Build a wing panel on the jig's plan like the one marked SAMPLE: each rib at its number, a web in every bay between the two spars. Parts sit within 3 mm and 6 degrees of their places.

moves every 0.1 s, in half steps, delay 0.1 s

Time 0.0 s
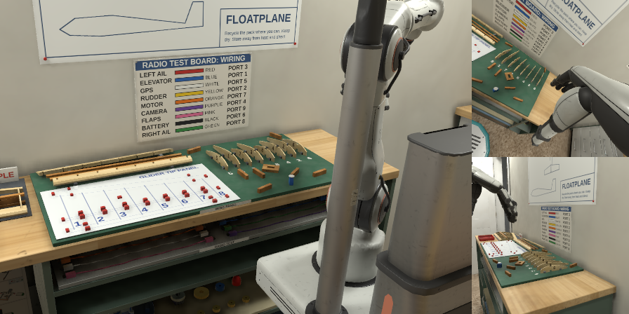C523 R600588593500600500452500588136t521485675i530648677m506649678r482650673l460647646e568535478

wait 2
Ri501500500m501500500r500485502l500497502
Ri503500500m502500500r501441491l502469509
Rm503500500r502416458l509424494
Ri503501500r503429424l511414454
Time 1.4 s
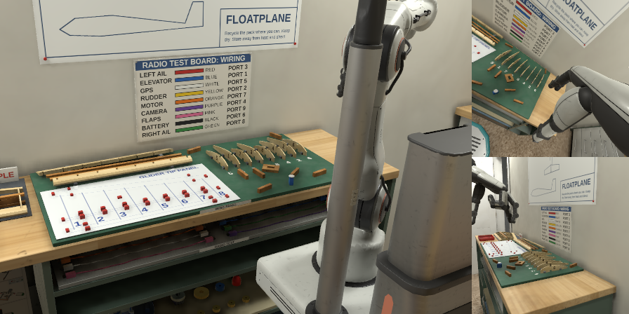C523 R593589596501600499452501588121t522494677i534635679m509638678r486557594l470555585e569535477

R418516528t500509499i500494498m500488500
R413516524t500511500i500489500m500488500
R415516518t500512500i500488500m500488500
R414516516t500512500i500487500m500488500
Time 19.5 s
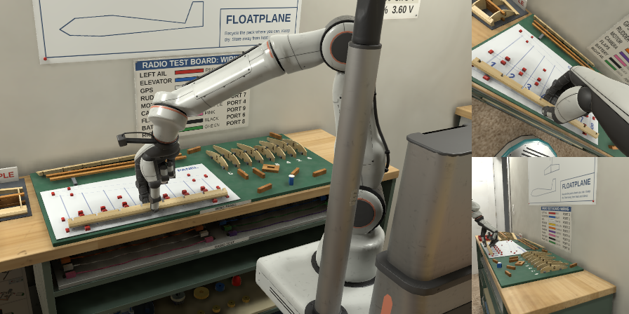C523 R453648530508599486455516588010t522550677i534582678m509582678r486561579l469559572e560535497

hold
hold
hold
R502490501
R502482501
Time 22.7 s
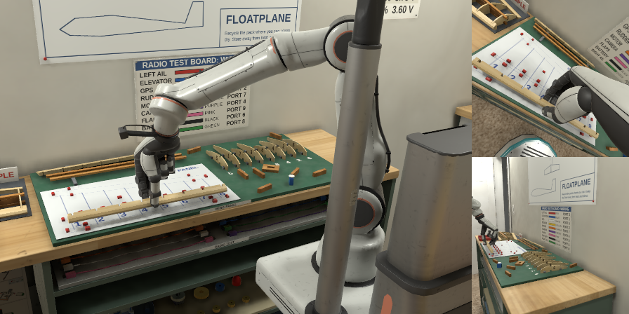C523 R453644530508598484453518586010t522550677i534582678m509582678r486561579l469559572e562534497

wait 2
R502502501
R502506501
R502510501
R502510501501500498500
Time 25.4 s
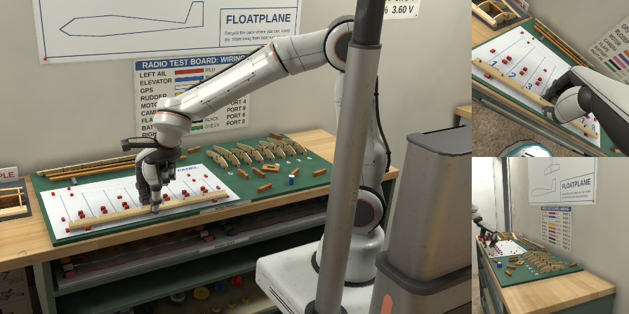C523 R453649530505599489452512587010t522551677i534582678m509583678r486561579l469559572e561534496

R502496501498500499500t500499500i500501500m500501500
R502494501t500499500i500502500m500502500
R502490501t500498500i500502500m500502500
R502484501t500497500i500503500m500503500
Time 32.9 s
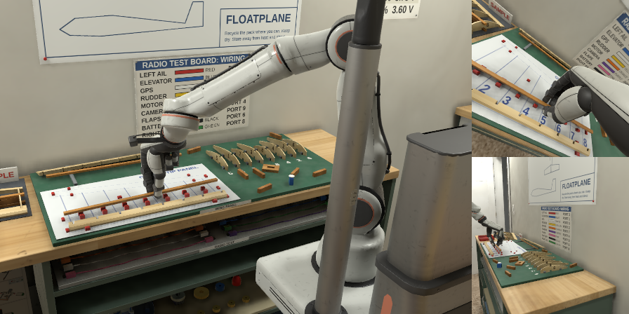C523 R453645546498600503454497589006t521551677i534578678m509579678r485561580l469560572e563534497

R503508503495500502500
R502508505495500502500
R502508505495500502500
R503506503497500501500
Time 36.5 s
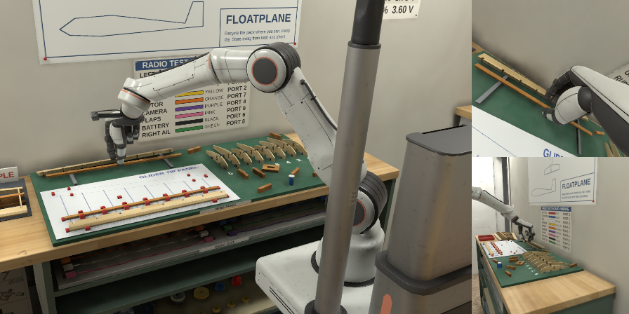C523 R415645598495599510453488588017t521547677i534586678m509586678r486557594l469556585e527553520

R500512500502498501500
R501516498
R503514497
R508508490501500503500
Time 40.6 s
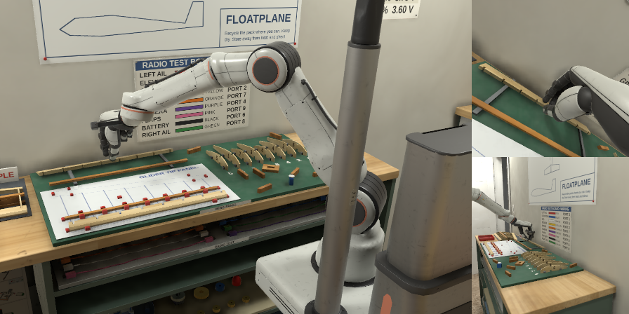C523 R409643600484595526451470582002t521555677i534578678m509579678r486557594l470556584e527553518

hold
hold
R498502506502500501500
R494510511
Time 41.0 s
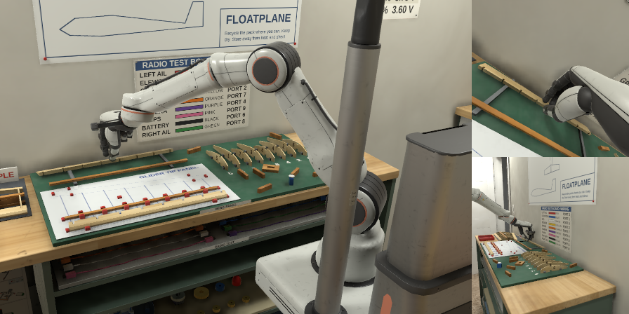C523 R408644601484595527451469581003t521554677i534578678m509578678r486557594l470556584e526553518

R495516509501500503500
R499518504
R502510501502500501500
hold
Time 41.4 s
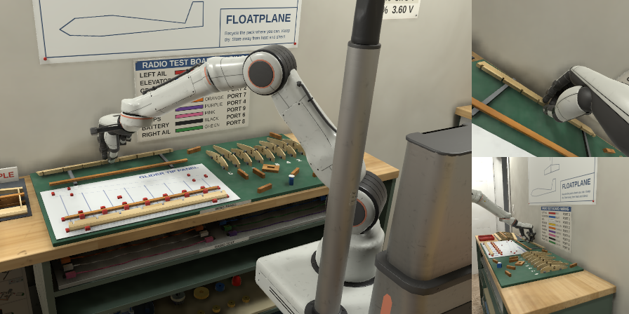C523 R407647603483595528451468581003t521554677i534578678m509578678r486557594l470556584e524555519

hold
R510498489
R516498480
R518498474
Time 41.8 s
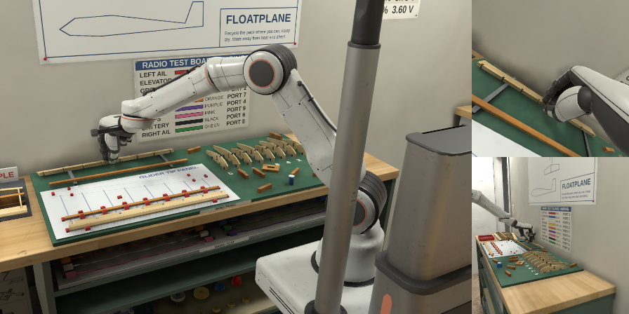C523 R409647601483595528451467581003t521554677i534578678m509579678r486557594l470556584e526554518

R518500474
R518500473
R518500473
R517500476m501499499
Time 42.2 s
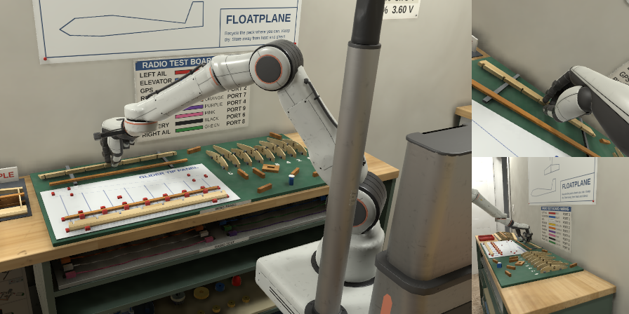C523 R413647594483594528451467581003t521554677i534578678m509579678r486557594l470556584e528551515

R516498478
R511494487
R504488495
R502488501m499500500
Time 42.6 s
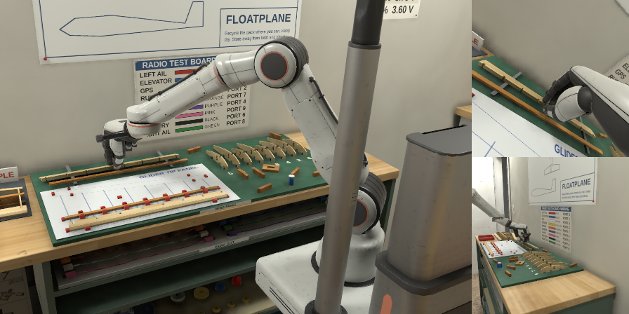C523 R414646592483594528451467581003t521554677i534578678m510578677r486557594l470556584e530549514

hold
hold
hold
R501492503495502496500t500494500i500506500m500506501
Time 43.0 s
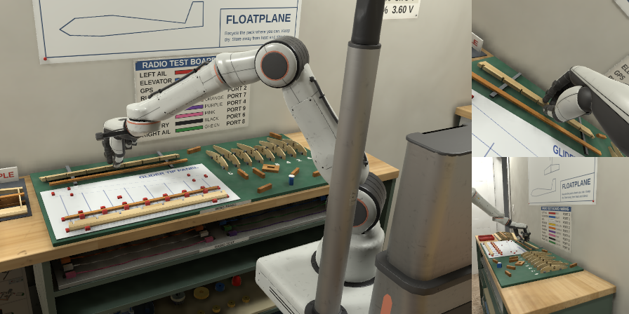C523 R414645592483595528451467581003t521554677i534578678m509579677r486557594l470556584e531549514

R498486506489502494500t500489500i500511500m500511501
R495484507484500492500t500485500i500514500m500515500
R497486508481500489500i500510500m500510500
R497490509479502488500t500494500
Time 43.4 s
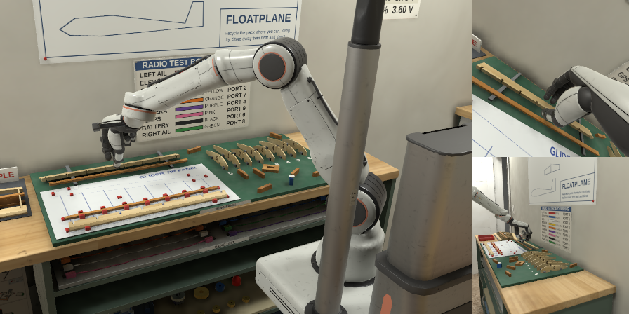C523 R413643593491598515450483585032t521540677i534593678m509594678r486557594l470556584e529550516

R494494511477502487500i500502500
R492494510477502487500
R494496511479500488500
R492500512486500491500
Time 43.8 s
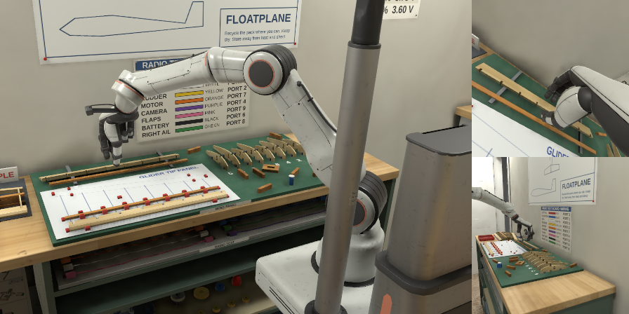C523 R412643594500600500450500587034t521539677i534594678m509594678r486557594l470556584e523557522

R491502514491500495500
R495500507
hold
hold
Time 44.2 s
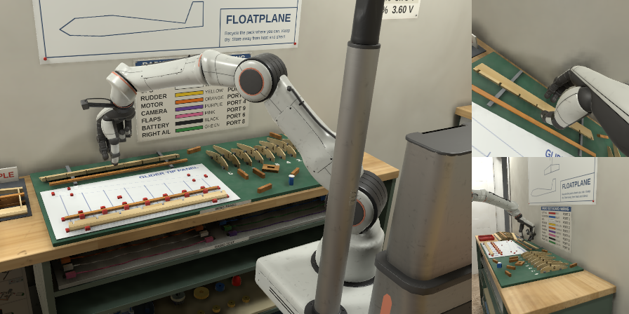C523 R411644596503600496450505587034t521538677i534594678m509594678r486557594l470556584e520560524

R502498501
R502500501
R502508501498500499500
R503518499496500499500
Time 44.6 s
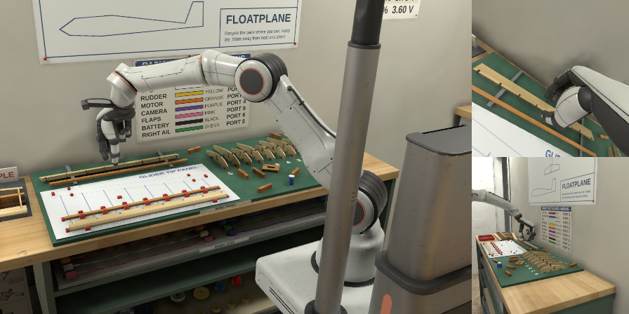C523 R411645596503600495450505587034t521538677i534594678m509594678r486557594l470556584e520561525

R503524499
R503522499
R503510499
hold
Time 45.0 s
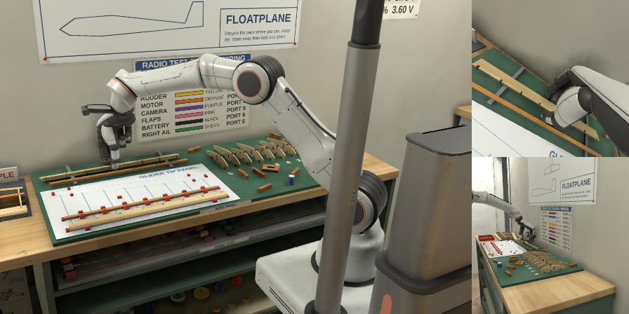C523 R411650596503600494450507587034t521538677i534594678m509594678r486557594l470556584e519562525

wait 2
Rt500503500i500497500m500497500
Rt500506500i500495500m500495500
Ri500495500m500495500
Rt500505500i500495500m500495500
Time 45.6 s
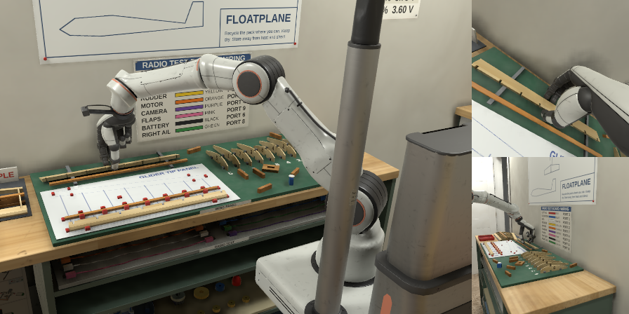C523 R411649596503600494450507587027t521542677i534590678m509590678r486557594l470556584e519562525

Rt500502499i500499499m500499499
Rt500505498i499498499m500498498r500500498l500500498
Rt501508498i499497499m500497498r500500496l501500496
Rr500500496
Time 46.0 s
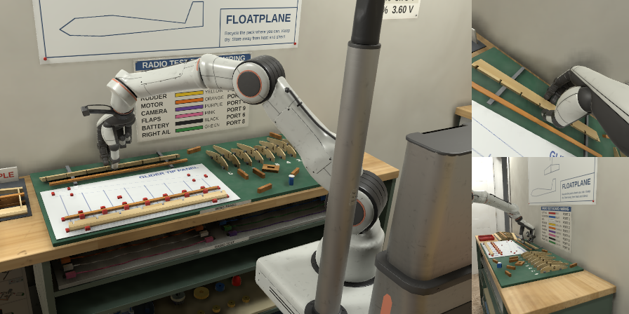C523 R411649596503600494450507587023t521544676i533589678m509589677r486557591l470556582e519562525

R502496501r500500496l501501496
R502496501r500500496l501501496
R503496499m500497500r500500496
R503494499t500505499i500498500r500501496l500501497
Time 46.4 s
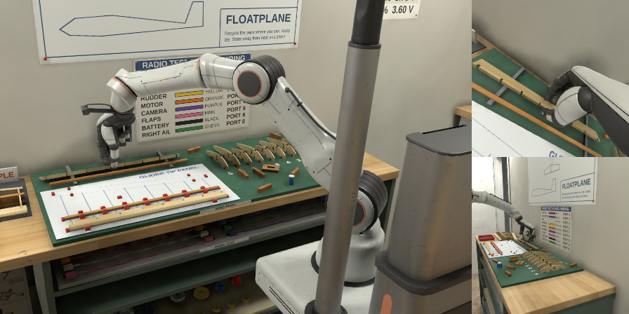C523 R411648596503600494450507587020t522546676i533587677m509588678r486557586l470557577e519562525

R503494499t500505499m500496499r500501496l500501497
R503492499t500505499m500495498r500501496l500501497
R504488499i500498500m500494498r499501496l500501497
R505474498i500498499r499501497
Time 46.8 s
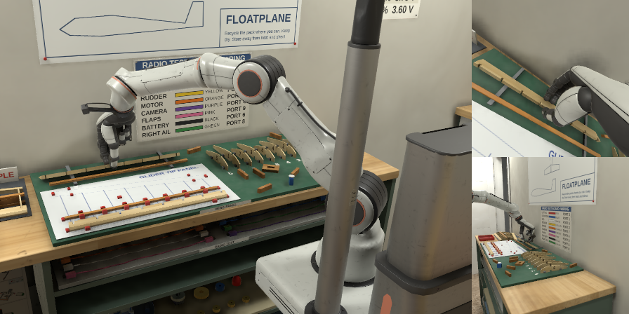C523 R411647596503600494450507587018t522547676i533585678m509588678r486558581l470558574e519562525

R510460491499502502500t500505499r499502498l500501498
R527452467501506503500m499494498l500501499
R549456441501512503500
R562470422502516505500r500502499
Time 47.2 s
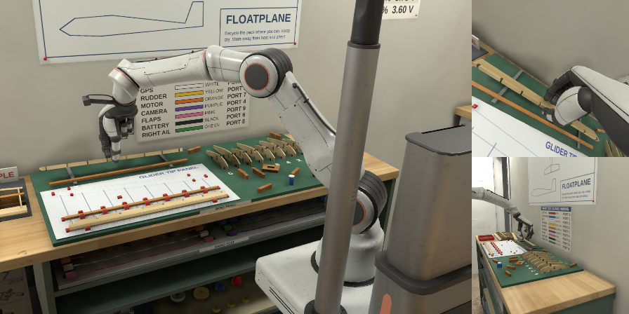C523 R418638587500600495456504590017t522547676i533584677m508588679r486559580l469559572e526554519

R567488414502518505500
R566508417501516503500
R561518426499514502500
R542528447498508499500
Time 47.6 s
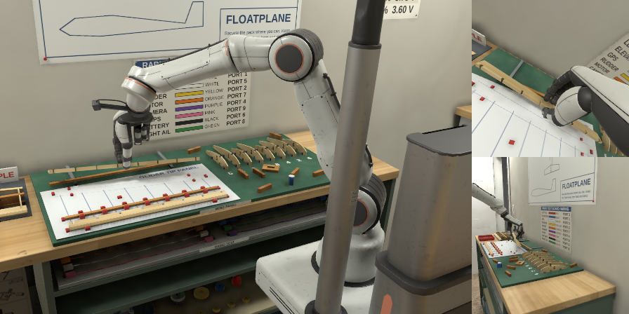C523 R430640570494600497466501594017t522548676i533584677m508588679r486561579l469559572e540542508

R525530471
R510522489
hold
R503498499m500493497
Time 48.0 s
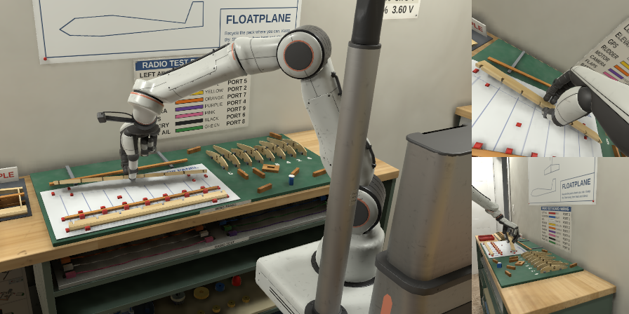C523 R432644568496600497467502594017t522548676i533584677m508588679r486561579l469559572e541542507

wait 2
R503498499
R503500499
R503506499500498500500
R503510499501496498500
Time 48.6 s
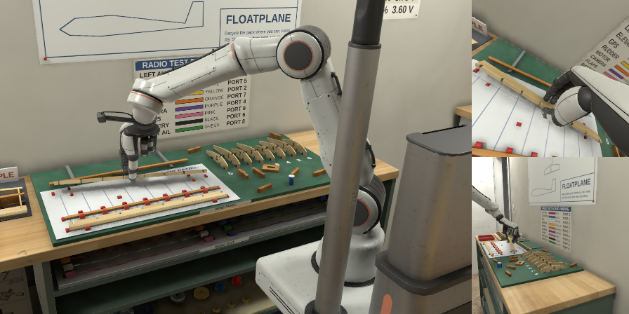C523 R432644568496600496466502594017t522548676i533584677m509588679r486561579l469559572e541542507

R503510499501496498500
R501506498502496501500
R503506499
R503506499
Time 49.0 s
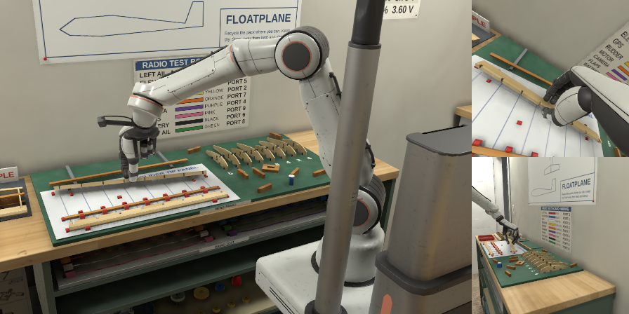C523 R432647568497600497464502593017t522548676i533584677m509588679r486561579l469559572e540542507

R503506499
R503506499
R503506499
R503504499
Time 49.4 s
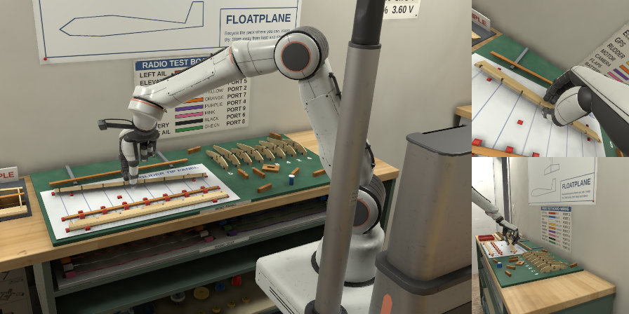C523 R432648568497600497463501593017t522548676i533584677m509588679r486561579l469559572e540542508

R502502501
hold
hold
hold
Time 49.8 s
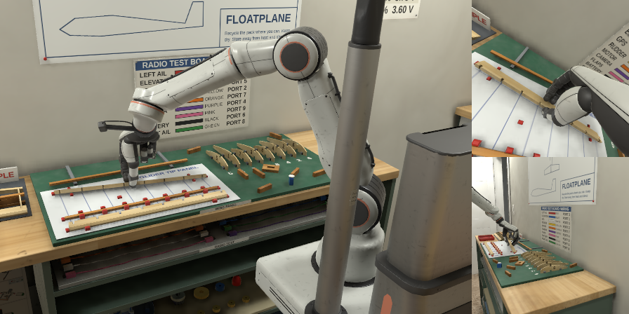C523 R432649568497600497463501593017t522547676i533584677m509588679r486561579l469559572e539543508

Rt500502499m500496498
Rt500501500m500499500
Rt500499500i500501500m500501500
Rt500499500i500502500m500502500
Rt500498500i500503500m500503500
Rt500497500i500503500m500503500
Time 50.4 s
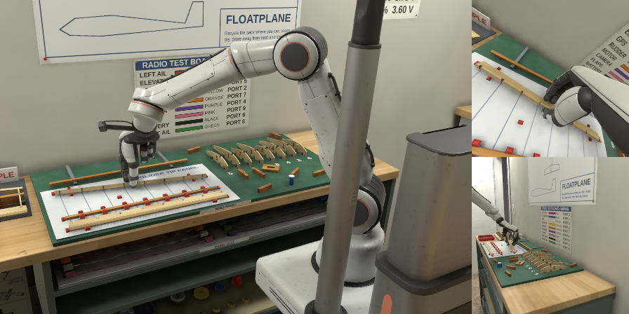C523 R432649568497600497464501593020t522546676i533586677m509590679r486561579l469559572e539543508

Rt500493500i500507501m500506500r500499502l501498503
Ri500507501r500499505l500498505
Rt500495500i500506501m500503499r500495507l501497508
Rr500498508l501498507
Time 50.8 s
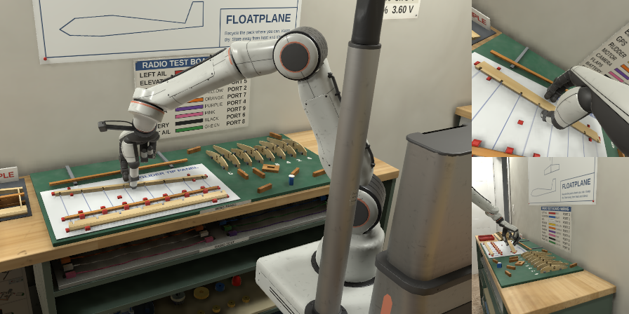C523 R432649568497600497464501593034t521539676i533593678m509595678r486559584l469557577e539543508

Rr500500506l500500504
R503496499i500501500r500501505l500500502
Rr500500503l500500503
R503494499r500500503l501499503
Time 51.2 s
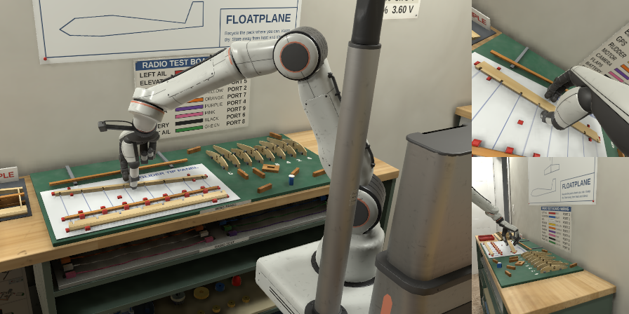C523 R432649568497600497464501593035t521538676i533595678m509595678r486558592l469556582e539543508

R503492499r500499502
R503488499
R503484499
R502482501
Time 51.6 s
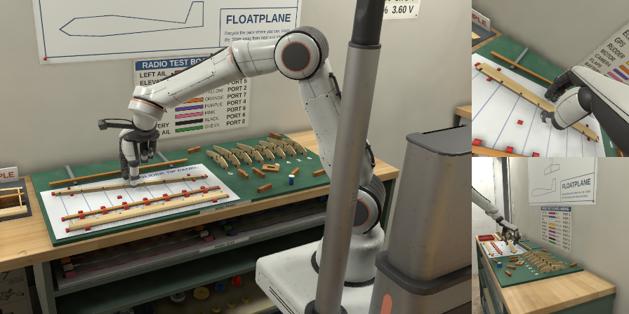C523 R432647568497600497464501593035t521538676i533595678m509595678r486557594l470555584e540542507

R502486501
hold
R503496499
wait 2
R506478502500498500500t500503500i500496500m500496500
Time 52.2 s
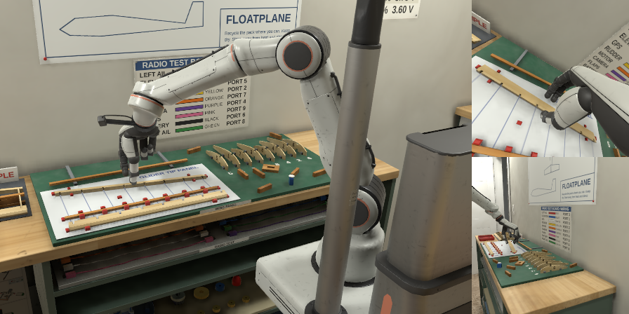C523 R432645568497600497464501593035t521538676i533595678m509595678r486557594l470555584e541542507

R512460508500496500500t500509500i500491500m500490500
R526452522500486500500t500501500i501500500m500499500
R541460534500474500500t500505499i500498499m500498499r500501498l501500498
R547470536500468500500t500501500i500497500m500497500r500501500l501500500
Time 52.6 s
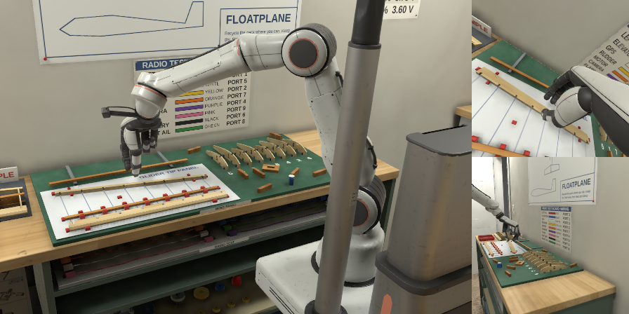C523 R437637572498600497454501589027t521543676i534591678m509591677r486557593l470555584e548539507

R545482535502466501500i500496500m500496500r500500501
R541490534502464501500t500502501i500497501m500496501l500500501
R541492534502464501500t500503500i500497500m500498500
R540494531502468501500t500501500i500501500m501500500
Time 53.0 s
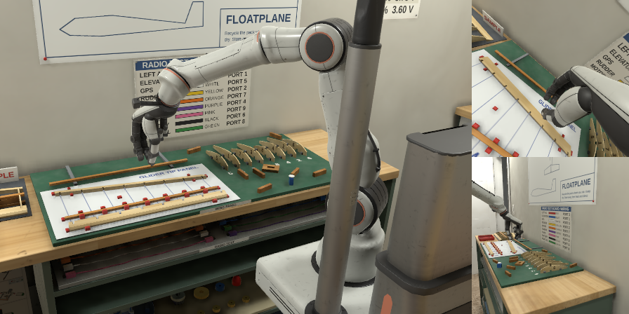C523 R446634579499600498431501573018t522546677i534586678m509586678r486557594l470555584e555537508

R538496531501470503500t500503499i500498499m500498499r500500499
R539498529499472502500t500501500i500499500m500499500r499500500
R537498528500472500500t500501500i500499500r500500499
R537498528500470500500t500504499i500498499m500498499r500501497l500500498
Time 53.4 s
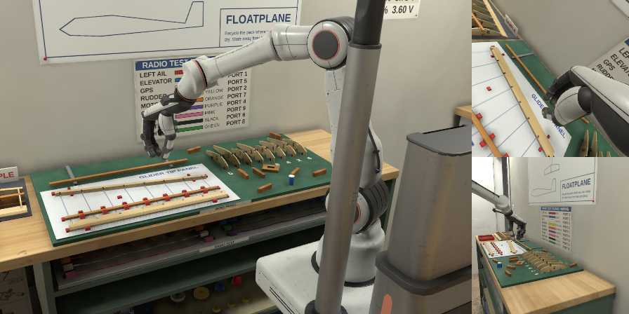C523 R453634586499600498417500555015t522548676i534585678m509584678r486557594l470555584e559536509

R538500531502468501500t500509498i499496499m500496498r500500496l501500496
R541500534501466503500t500508498r500500496l501501496
R542498532499466502500r500500496l501501496
R542498532500464500500t499493502i501503501m500504502r500500503l500500503
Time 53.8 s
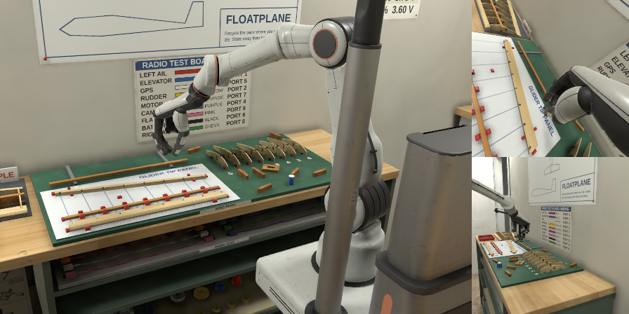C523 R460634592498600499406499535004t522556674i533581677m509581676r486557589l470556580e560537514

R541500534500464500500m500504502r500500503l500500502
R541500534499464502500
R544500533499464502500t500498501r500500502l500500502
R544500533500464500500
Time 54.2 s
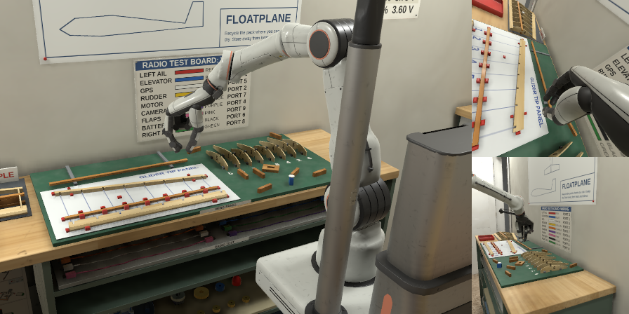C523 R470634600497600500400497505015t521548677i534584678m509585678r486557592l470556583e559539521

R542500532500464500500
R544500533500464500500
R544502533498464499500
R543504535498464499500
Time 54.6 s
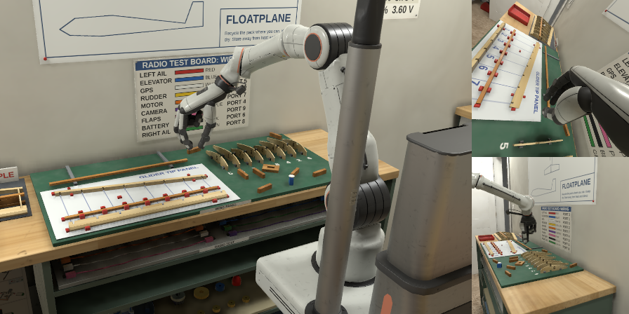C523 R478634606496600500402496481015t521548677i534584678m509585678r486557593l469556584e558544531

R545508535498464499500
R552512540499468497500
R553520540499472497500
R544526533499482497500
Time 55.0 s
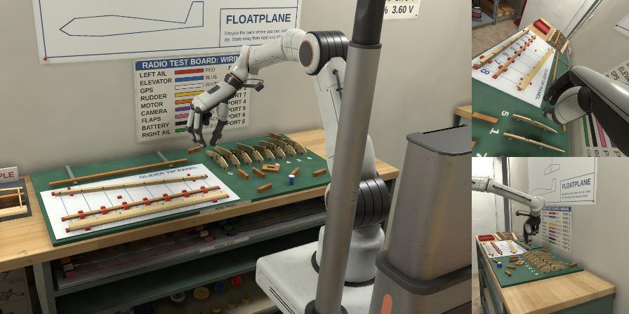C523 R488636615496600499410496457015t521548677i534584678m509585678r486557593l469556584e557551543

R527528518
R512518507
hold
hold
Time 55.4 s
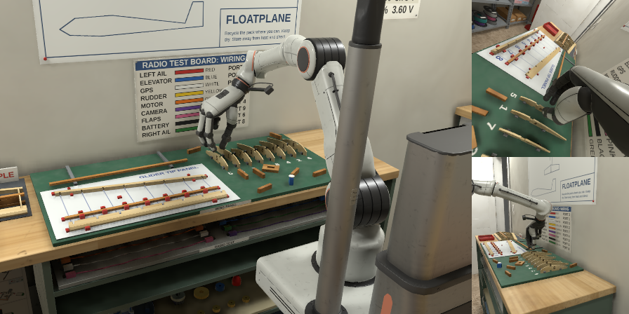C523 R492641619496600498412496452015t521548677i534584678m509585678r486557593l469556584e557553546

R502508494
R503518492
R504524495
R503522499
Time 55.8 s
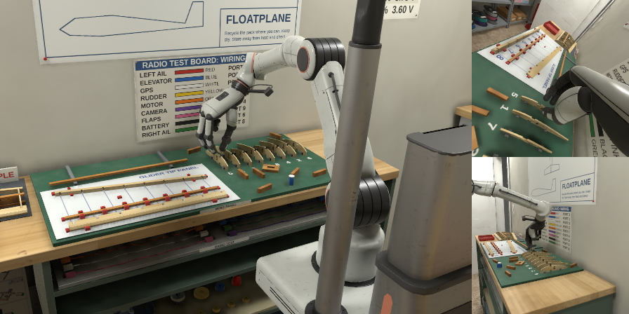C523 R493644618497600498412497452015t521548677i534584678m509585678r486557593l469556584e557553547

R503520499
R501518498
R501510498
hold
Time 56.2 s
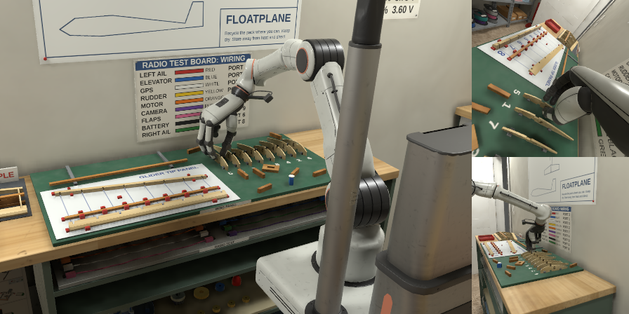C523 R492648618497600498412497453015t521548677i534584678m509585678r486557593l469556584e557554548

hold
Rt500504500i500498500m500498500
Rt500506500i500496500m500495500
Rt500506500i500496500
